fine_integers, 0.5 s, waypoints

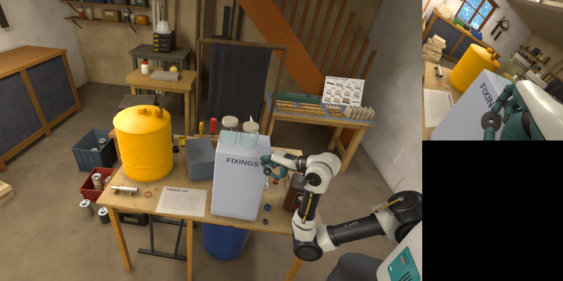R 440 -286 434, 38 -17 -91, 82 -38 42, 14, tips 17 26 107, 18 65 108, 6 45 65, -10 42 57, -21 41 52. Base. Camera 474 427 1038, 22 -79 -57, -95 -30 5
43971,-28588,43378,23266,14808,3330,1378,1719,2623,10705,1787,6543,10813,601,4458,6485,-962,4197,5747,-2137,4083,5203,0,0,0

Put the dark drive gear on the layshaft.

44049,-28538,43337,23271,14826,3280,0,1738,2878,10529,1864,6024,10560,603,4456,6494,-974,4198,5756,-2106,4079,5196,-9290,-4163,-2566
